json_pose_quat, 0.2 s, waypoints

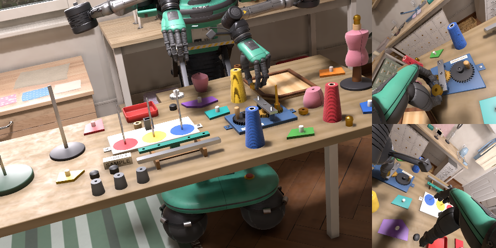R 452 -95 204, 1 -1 -100, 100 0 1, 96, tips 15 -12 123, 21 106 124, 4 106 125, -13 107 122, -28 104 102. L 550 110 95, 0 0 -100, -89 -46 0, 23, tips 15 -26 125, 24 -65 126, 7 -64 125, -10 -41 60, -21 -40 54. Camera 2001 -187 671, -91 4 -42, 11 98 -14
{"right": {"position": [0.452, -0.095, 0.204], "rotation": [0.006, 0.708, 0.706, 0.002], "gripper": 0.096, "thumb": [0.015, -0.012, 0.123], "index": [0.021, 0.106, 0.124], "middle": [0.004, 0.106, 0.125], "ring": [-0.013, 0.107, 0.122], "little": [-0.028, 0.104, 0.102]}, "left": {"position": [0.550, 0.110, 0.095], "rotation": [0.000, -0.855, 0.518, -0.001], "gripper": 0.023, "thumb": [0.015, -0.026, 0.125], "index": [0.024, -0.065, 0.126], "middle": [0.007, -0.064, 0.125], "ring": [-0.010, -0.041, 0.060], "little": [-0.021, -0.040, 0.054]}}

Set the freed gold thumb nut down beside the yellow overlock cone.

{"right": {"position": [0.452, -0.095, 0.205], "rotation": [0.005, 0.708, 0.706, 0.002]}, "left": {"position": [0.542, 0.108, 0.091], "rotation": [-0.002, -0.775, 0.632, -0.002], "gripper": 0.007, "thumb": [0.016, -0.031, 0.124], "index": [0.023, -0.061, 0.125], "middle": [0.006, -0.063, 0.125], "ring": [-0.010, -0.041, 0.062], "little": [-0.021, -0.040, 0.055]}}
